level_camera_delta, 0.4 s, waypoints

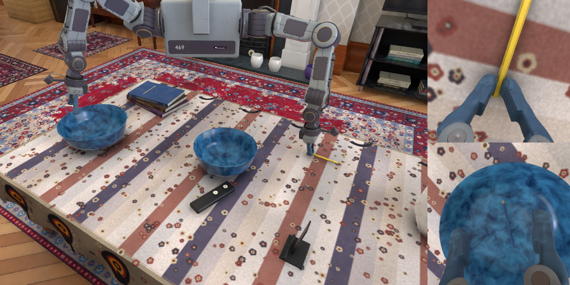R -548 560 962, -26 95 -17, -56 0 83, 72. L 403 728 897, 14 99 -9, -52 0 -86, 6. Base. Camera 746, 0 61 80, 100 -1 0

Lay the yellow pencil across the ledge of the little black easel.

R500500500 L501432499496500494497 B500500500
